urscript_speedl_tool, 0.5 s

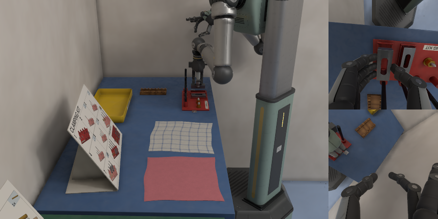R 194 542 2178, -58 80 14, -55 -51 67, 24, tips 0 -22 145, 23 103 129, 0 20 147, -23 100 131. L 180 794 1989, 0 100 0, -5 0 -100, 26, tips 0 24 144, 23 -20 146, 0 -20 146, -23 -20 146. Base. Camera 1699, -1 43 90, 100 2 0

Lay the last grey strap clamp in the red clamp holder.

speedl(in_tool([0.000, 0.000, 0.001, 0.00, 0.00, 0.00]), a=5) # right
rq_move(205) # right
set_thumb([0.000, 0.000, 0.000]) # right
set_index([0.000, 0.000, 0.000]) # right
set_middle([0.000, 0.000, 0.000]) # right
set_ring([0.000, 0.000, 0.000]) # right
speedl(in_tool([0.001, 0.002, 0.017, -0.01, 0.00, 0.00]), a=5) # left
rq_move(232) # left
set_thumb([0.000, 0.000, 0.000]) # left
set_index([0.000, 0.000, 0.000]) # left
set_middle([0.000, 0.000, 0.000]) # left
set_ring([0.000, 0.000, 0.000]) # left
set_base([0.000, 0.000, 0.000])
